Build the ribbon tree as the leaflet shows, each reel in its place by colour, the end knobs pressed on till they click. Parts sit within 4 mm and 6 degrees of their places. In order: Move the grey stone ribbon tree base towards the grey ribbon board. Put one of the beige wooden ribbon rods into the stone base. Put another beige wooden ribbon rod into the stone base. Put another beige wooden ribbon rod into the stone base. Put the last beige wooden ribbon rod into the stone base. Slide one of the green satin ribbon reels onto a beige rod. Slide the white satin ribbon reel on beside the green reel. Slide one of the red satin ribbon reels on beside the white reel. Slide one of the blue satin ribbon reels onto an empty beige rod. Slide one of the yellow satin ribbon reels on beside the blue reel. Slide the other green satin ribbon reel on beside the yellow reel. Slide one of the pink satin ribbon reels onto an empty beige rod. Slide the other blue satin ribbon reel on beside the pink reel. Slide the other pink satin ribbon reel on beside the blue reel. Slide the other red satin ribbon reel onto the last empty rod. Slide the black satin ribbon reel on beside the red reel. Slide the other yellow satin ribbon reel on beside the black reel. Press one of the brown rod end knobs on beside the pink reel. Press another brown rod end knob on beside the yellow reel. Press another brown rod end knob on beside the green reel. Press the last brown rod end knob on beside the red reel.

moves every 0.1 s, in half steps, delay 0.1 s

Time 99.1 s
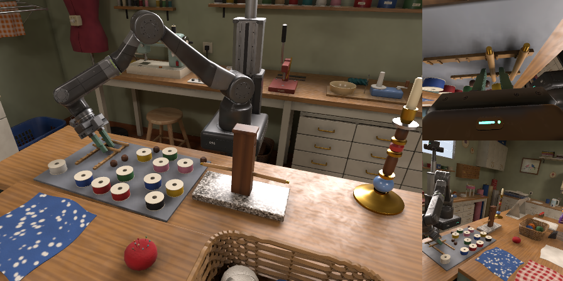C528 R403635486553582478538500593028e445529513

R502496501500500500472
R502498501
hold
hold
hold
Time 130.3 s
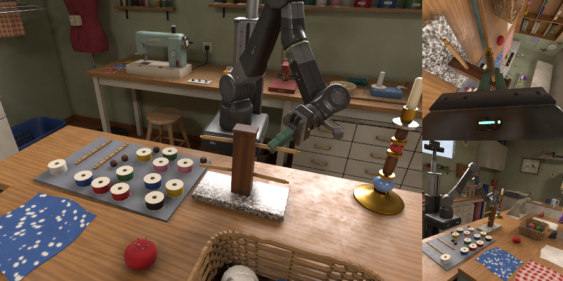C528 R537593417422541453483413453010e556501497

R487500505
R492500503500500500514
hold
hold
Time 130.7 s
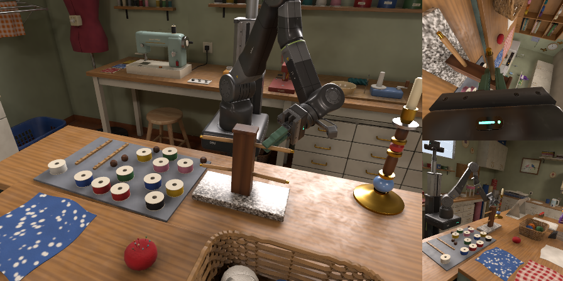C528 R534593418422541453483413453010e554500498

hold
hold
hold
hold
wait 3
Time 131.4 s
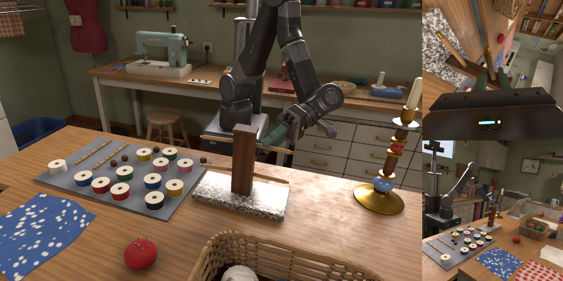C528 R534593418422541453483413453024e554500498

R497498503
hold
R497498503
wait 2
R502492514
R508484527
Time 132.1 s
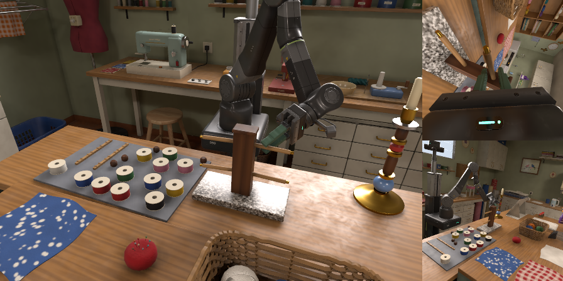C528 R534593418422541453483413453024e554500498

R513474545498500499500
R513472560498502499500
R507478569494506495500
R495492570488510492539
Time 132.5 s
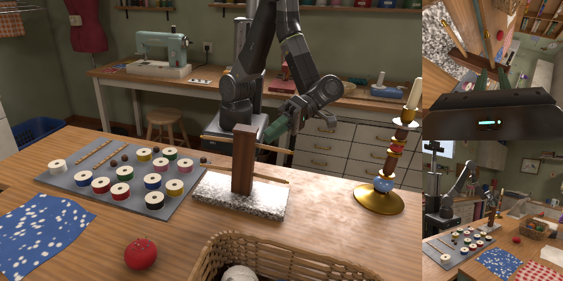C528 R536588426422541453482413454024e554496506

R473512565481514489500
R453528560476518485500
R429536552470524480500
R411538542464528477500
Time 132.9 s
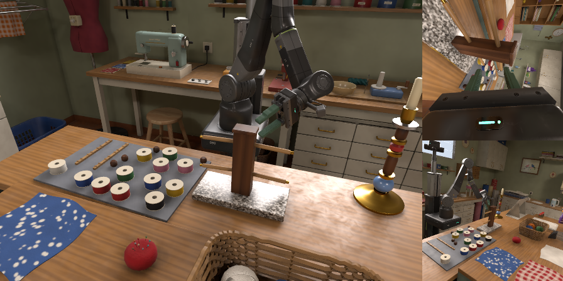C528 R532590440421541455471410468061e551493513

R401536530462530477500
R395530524461530478500
R394524516461528478500
R394520512460528476500
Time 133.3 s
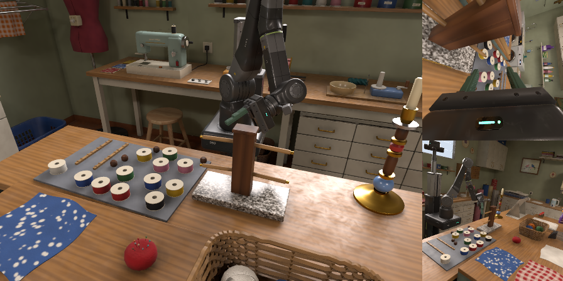C528 R515597447419542460455411497063e544493509

R392516507460528476500
R393514505462528477500
R392512502461528478500
R393512500460528478500
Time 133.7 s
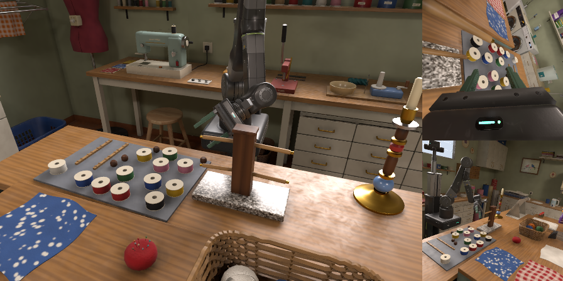C528 R491602449418545465444424532063e531493506

R392512496460528478500
R393514494462528477500
R393516494462528477500
R394518492461528478500
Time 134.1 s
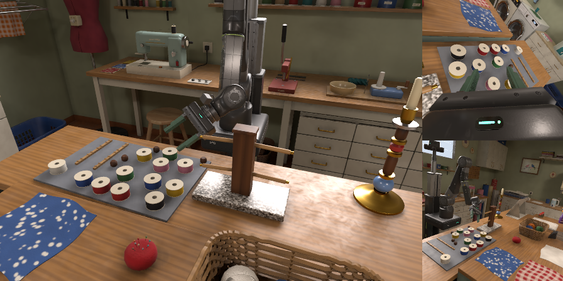C528 R468605449419549468443448564063e516494505

R397522491461528478500
R399528490461528478500
R406534489465526480500
R415542489471520483500
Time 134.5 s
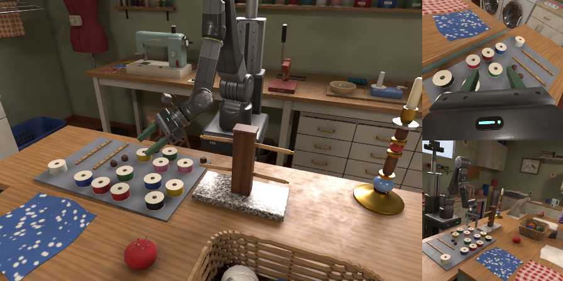C528 R443610447422555471455482587063e501497503

R438544492481512489500
R460542496491506496500
R483532499496502498500
R494520499
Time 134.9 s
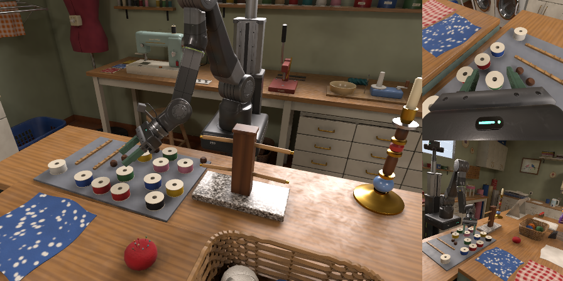C528 R429619445424557470463499593063e488504498

R500510500
R502504501
hold
hold
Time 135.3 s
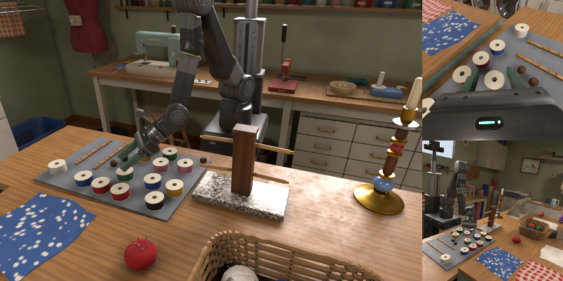C528 R427623445424557470464500593063e485506496

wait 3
R504498502
hold
R504498502
hold
hold
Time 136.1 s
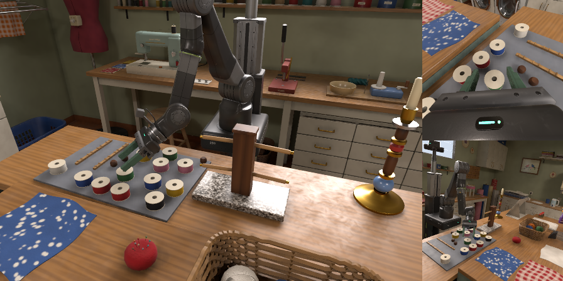C528 R428623445424557470464500593063e485506496

R499512502
R497526501
R497540501
R499546502
R501538503
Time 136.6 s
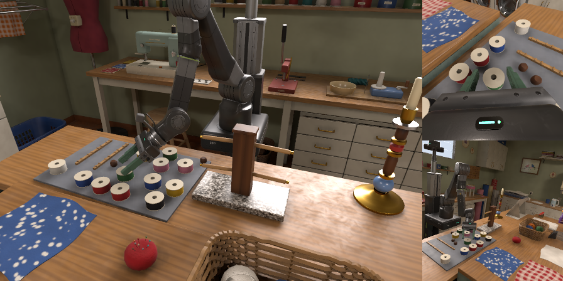C528 R427628445424557470464500593063e482510493

R502522501
R502508501
hold
hold
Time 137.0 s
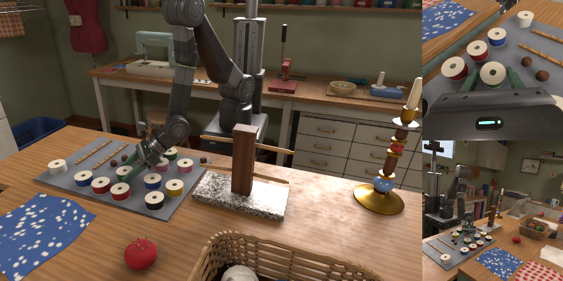C528 R427634445424557470464500593063e478514490

R501498503500500500460
R501498503500500500460
R502500501500500500460
R502500501
R502500501500500500460
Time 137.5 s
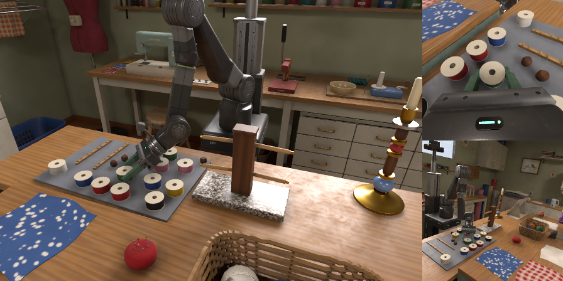C528 R427634445424557470464500593052e478514490

R502498501500502500490
R502498501500500500490
R502498501500500500490
hold
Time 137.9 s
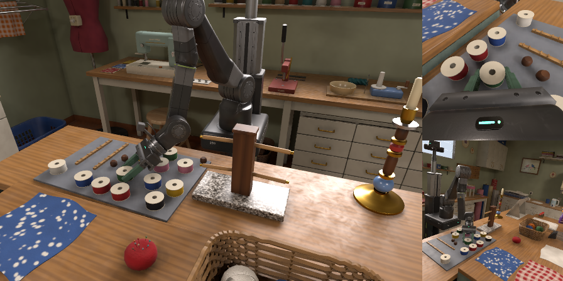C528 R427634445424558470464500593052e479514490

hold
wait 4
R501484503
R503470503
R509464504
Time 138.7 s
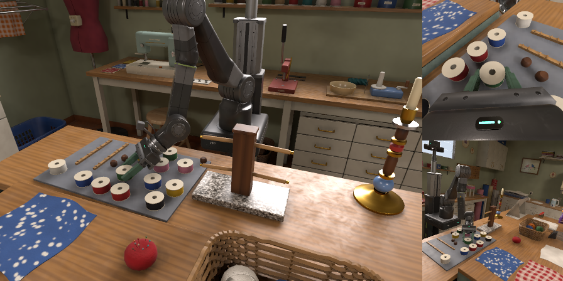C528 R427633445424558471464500593052e479513490

R520464504
R542466510
R563468515
R582470517
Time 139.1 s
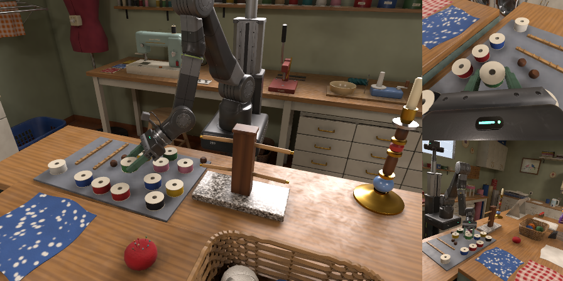C528 R433625446424558471464500593052e486507494

R595472518
R604476518
R605480514501500503500
R604482511510496513500
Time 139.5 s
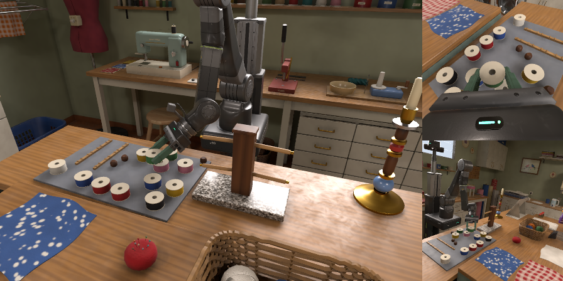C528 R454620450424557471464500593052e500501496

R605484510518492523500
R604486507526488531500
R604486502530484535500
R603486500533484539500
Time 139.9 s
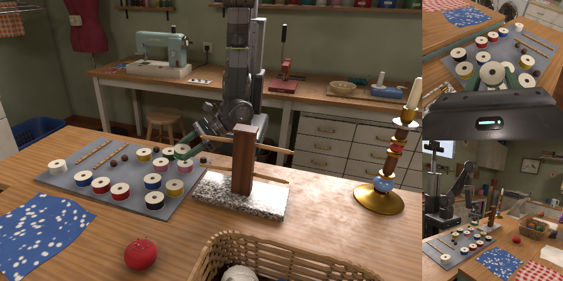C528 R476617451416547472459480589052e520501490

R604488498532484541500
R606488493532484541500
R606490488532484541500
R605490485532484541500
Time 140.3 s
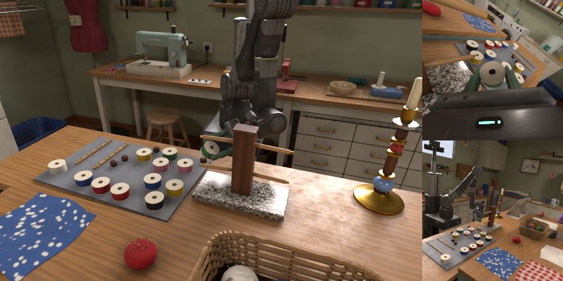C528 R499614450409528471460447575052e545508483

R604490483532484541500
R602490477532484541500
R602492473532484541500
R602492467532484541500
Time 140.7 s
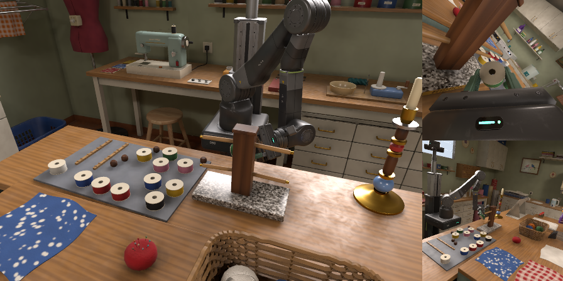C528 R522612445407508464473420554052e569517481

R600490461533484539500
R598486456533484539500
R594486450531482538500
R587484442528484535500
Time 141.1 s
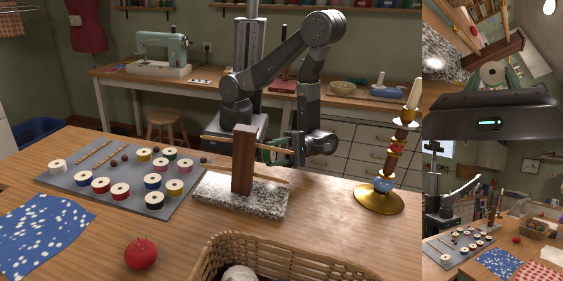C528 R544610436412491453494405529052e583526482

R576482442522486529500
R559482447513490519500
R539482456507496510500
R520486470
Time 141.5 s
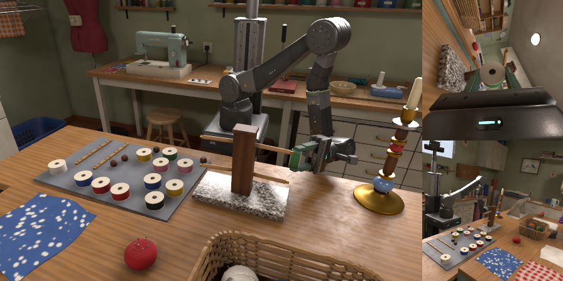C528 R559607424418483445510402516052e587532481

R508490482500498500500
R502494490
R500496496
R498498499
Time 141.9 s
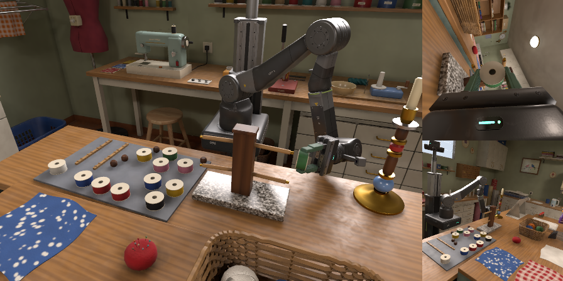C528 R562605421419483444510402515052e586532480

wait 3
R497498501
R495498502
hold
hold
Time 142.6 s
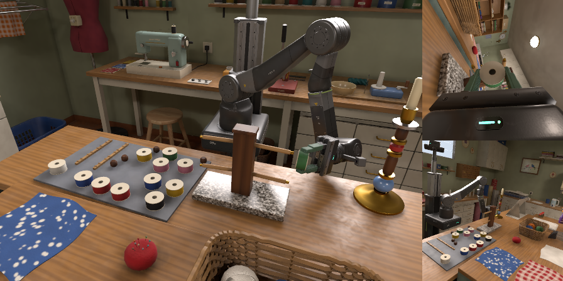C528 R561605420419483444510402515052e586532480

hold
R495490491
R491480481500502500500
R486466468
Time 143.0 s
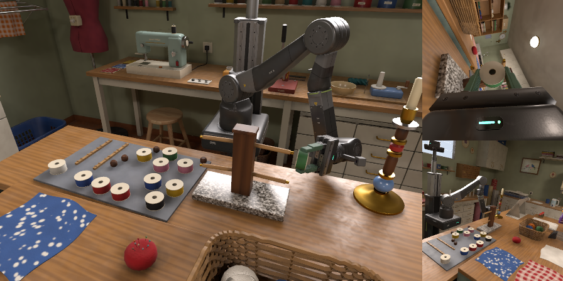C528 R560604419419483444510402515052e585531480

R483458460499502497500
R478456460
R480462467500502500500
R479474482
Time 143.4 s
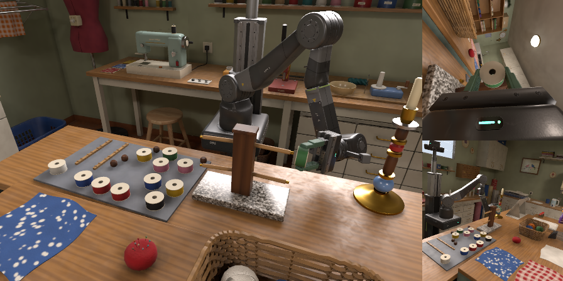C528 R557595411418484446509402515052e579527478

R480486496
R481494504
R481496509
R478498510
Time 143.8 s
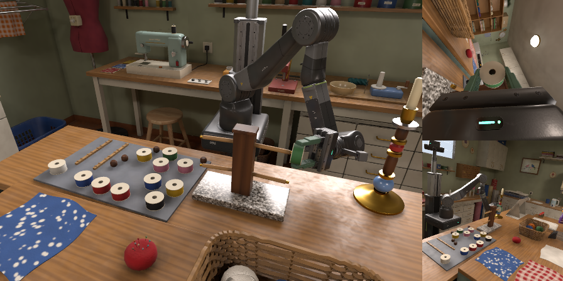C528 R553593409417484446510402515052e575525478

R476498509
R470496513
R460496517
R446496522
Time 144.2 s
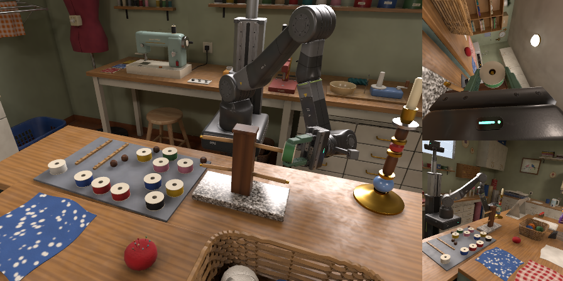C528 R547593411417484446510402515052e572523478

R439496523
R441496524
R446496522
R462496516
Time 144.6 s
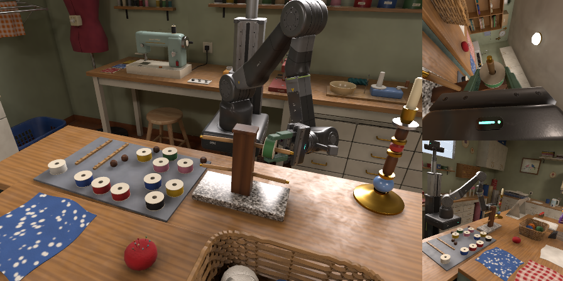C528 R535592416418484446510402515052e565519478

R475498511
R487498505
R494498504500500500511
hold
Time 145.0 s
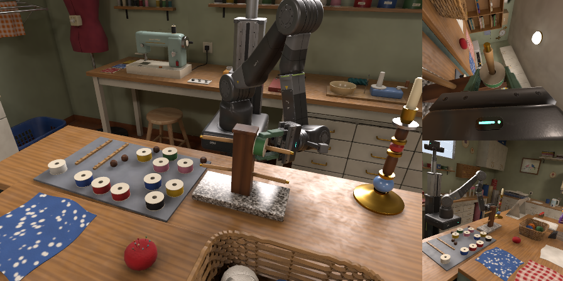C528 R531592418417484446510402515052e562517477

R498498504
hold
hold
hold
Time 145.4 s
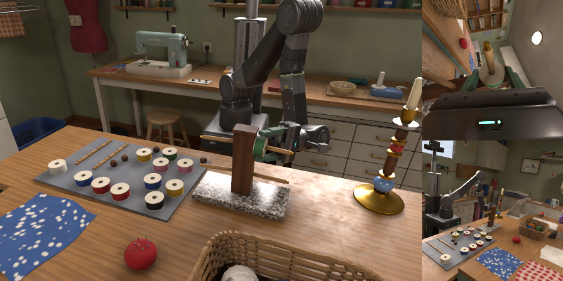C528 R531592418417484446510402515063e562517478

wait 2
R502502514
R509504530
R513506545
R511508553
R496508553
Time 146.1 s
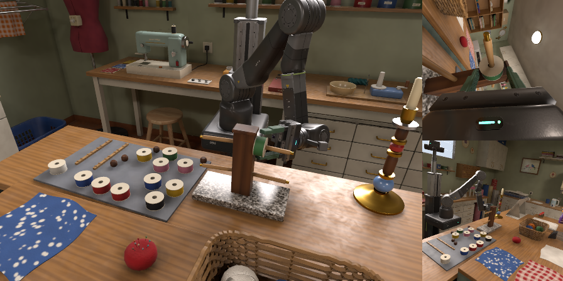C528 R532593423418484446510402515063e565517479

R473508551
R444508552496504498500
R422510553492506494500
R407512551486512487500
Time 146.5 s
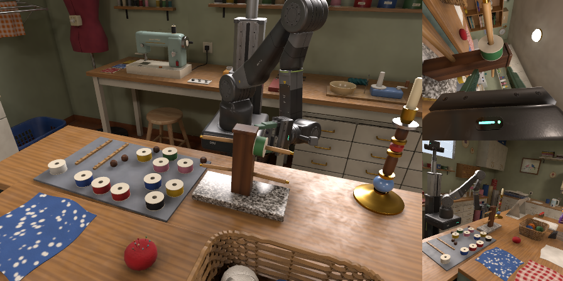C528 R528595434417483446510402516063e566516481

R398514547479516482500
R394516541475520478500
R393516538471524476500
R393516533469524475500
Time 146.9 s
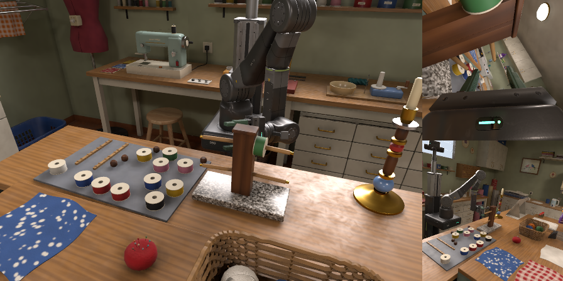C528 R507598444410487457500404529063e555516476

R392516531469524475500
R393516529470524474500
R395518525470522474500
R394518523471522476500
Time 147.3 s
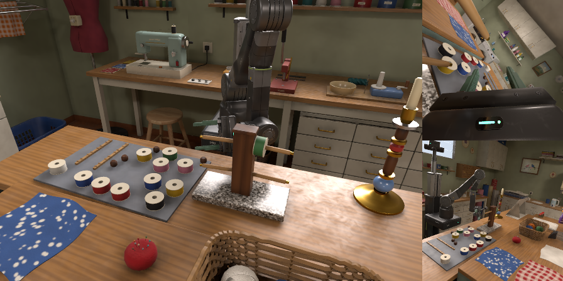C528 R486601450404495474492413548063e538514473

R393520520471522476500
R394520516469522475500
R395518515469522475500
R396518513472522474500
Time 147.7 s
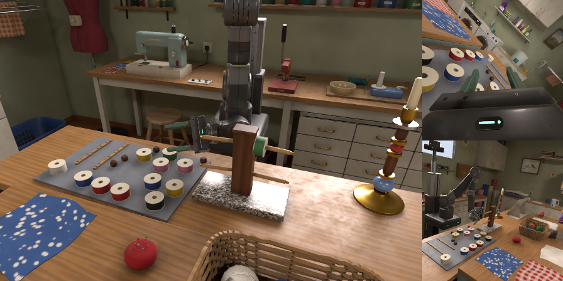C528 R460606454401511492486430570063e518511476

R397520511470522474500
R397520509469522475500
R397520505469522475500
R398520503470522474500
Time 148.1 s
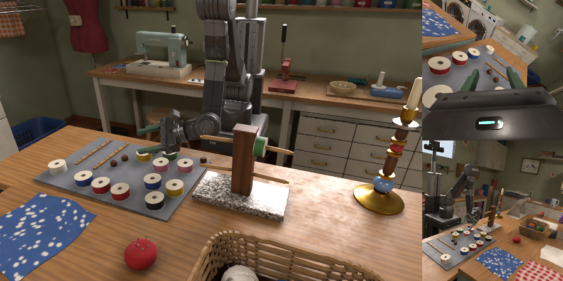C528 R438611457404529504489450586063e501509483

R398520503472520474500
R399518501471520476500
R400518499469522475500
R401518495469522475500
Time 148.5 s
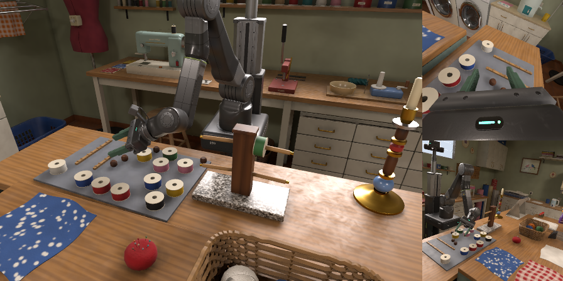C528 R415615457413547511497472596063e489509489

R401518495471522476500
R401518495473520477500
R402516494476516480500
R405512493482510486500
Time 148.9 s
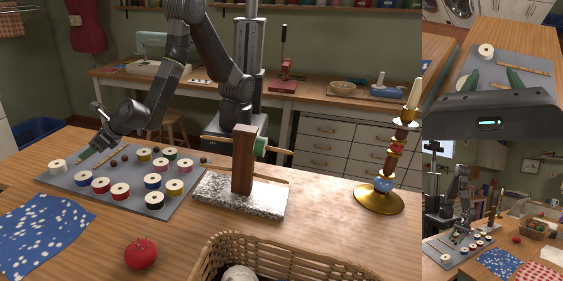C528 R393620457425565513510492599063e478513492

R409510492491506491500
R425508495
R443506494
R464504497
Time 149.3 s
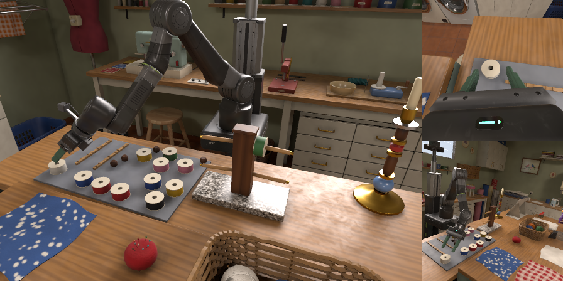C528 R375622456431571511516500599063e467521491

R479502497
R491500500
R498500499
hold
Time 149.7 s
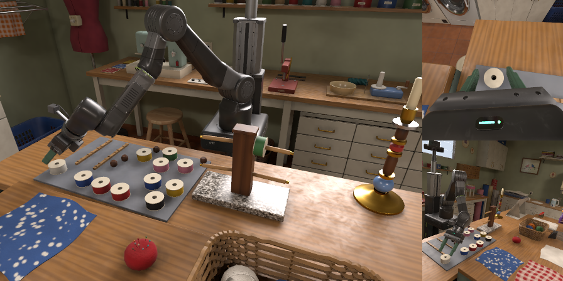C528 R367623456430571511516500599063e464524491

R502498501
hold
R502498501
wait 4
R504498502
R505496502
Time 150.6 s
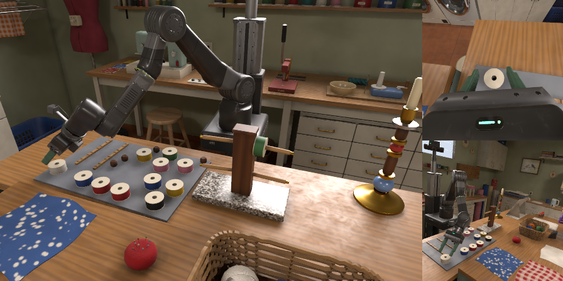C528 R367624456430571511516500599063e464524491

R506496501
hold
hold
hold
R501510503
